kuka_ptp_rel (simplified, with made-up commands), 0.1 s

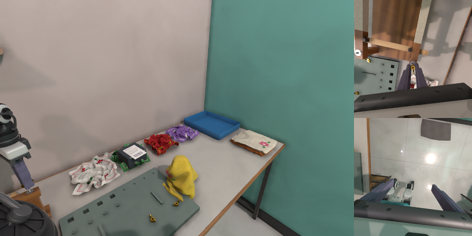R joints 135 32 -106 93 -52 98 -122, 416 -145 416, 0 0 -100, 0 -100 0, 128. L joints 43 132 -94 81 -49 60 136, 23 733 171, 0 0 -100, -34 94 0, 14. Torso joints 386. Base. Head 49 24. Camera 131 69 609, 60 69 -41, 75 -66 0

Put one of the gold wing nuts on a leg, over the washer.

L: PTP_REL {A1 0.08, A2 -0.29, A3 -0.33, A4 -0.23, A5 0.07, A6 -0.03, A7 -0.13}
L: GRIP(0.0)
